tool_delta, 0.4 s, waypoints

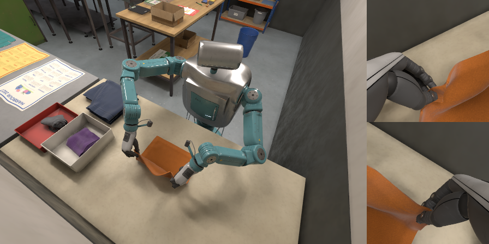R -178 787 399, 26 96 -8, -49 6 -87, 0, tips 16 40 126, 23 52 126, 5 48 125. L 19 792 285, -30 93 22, 52 -3 85, 1, tips 15 -41 123, 22 -58 125, 4 -57 125. Base. Camera 1684, 6 79 61, 100 -7 0

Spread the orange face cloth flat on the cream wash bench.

R492527525505500502501t501528488i496481492m500492496 L491477523496499497499t503481492i498514494m500507497 B500500500
